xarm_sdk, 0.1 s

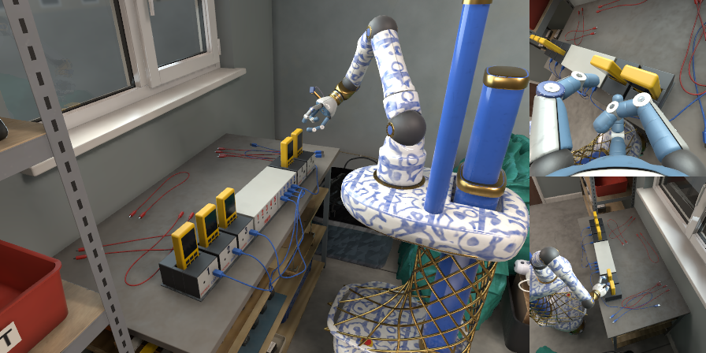R 462 -202 975, 51 66 -56, 5 -67 -74, 34, tips 0 -37 142, -18 -10 95, -15 9 146. Base. Camera -63 1135 1501, 42 -78 -47, -89 -46 -4
arm.set_servo_cartesian([461.7, -201.8, 975.0, -127.1, -21.8, -21.9])
arm.set_gripper_position(204)
arm.move_thumb(0.0, -37.5, 141.8)
arm.move_index(-17.9, -10.0, 95.2)
arm.move_middle(-14.8, 8.6, 146.4)
base.move(0.0, 0.0, 0.0)

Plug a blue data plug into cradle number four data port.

arm.set_servo_cartesian([512.9, -235.8, 979.3, -138.2, -25.1, -19.0])
arm.set_gripper_position(203)
arm.move_thumb(0.0, -37.4, 141.8)
arm.move_index(-17.8, -9.9, 95.2)
arm.move_middle(-14.9, 8.6, 146.3)
base.move(0.0, 0.1, 0.0)
